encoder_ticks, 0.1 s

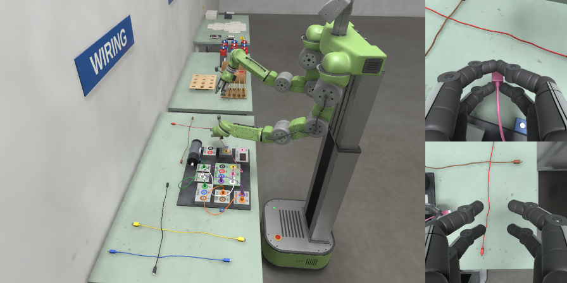R joints 20 -18 93 43 47 -116 111, 568 -338 1068, 41 0 -91, 0 -100 0, 30, tips 18 -23 147, 18 23 146, -18 23 147, -18 -23 147. L joints -20 4 42 39 66 -70 39, 568 -146 882, 22 -75 -63, -96 -27 -1, 0, tips 18 4 143, 18 -5 143, -18 -8 147, -18 12 147. Torso joints 773. Base. Camera 473 1370 1925, 7 -80 -59, -100 -8 0
2277,1847,3102,2533,2581,728,3311,30,18,-23,147,18,23,146,-18,23,147,-18,-23,147,1823,2093,2526,2496,2804,1254,2493,0,18,4,143,18,-5,143,-18,-8,147,-18,12,147,773,0,0,2048

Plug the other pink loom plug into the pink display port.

2277,1845,3103,2533,2582,728,3311,30,18,-23,147,18,23,146,-18,23,147,-18,-23,146,1819,2146,2572,2446,2793,1049,2544,0,18,-7,136,18,14,132,-18,23,129,-18,-19,130,773,0,0,2048
